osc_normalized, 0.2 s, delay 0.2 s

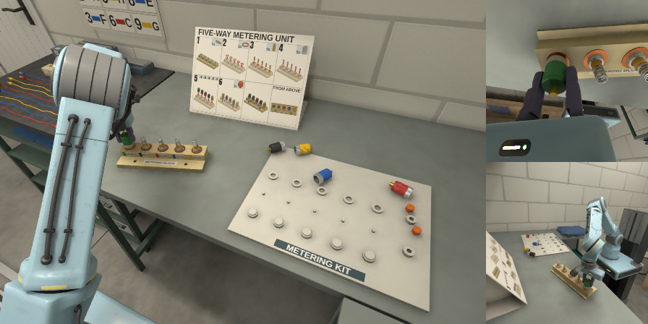R 555 301 77, 1 1 -100, 44 -90 0, 29. Base. Camera 118 -313 599, 63 33 -70, 42 -91 -5

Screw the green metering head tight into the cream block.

[-0.015, 0.002, 0.000, 0.001, 0.001, -0.275, 0.46, 0.000, 0.000, 0.000]
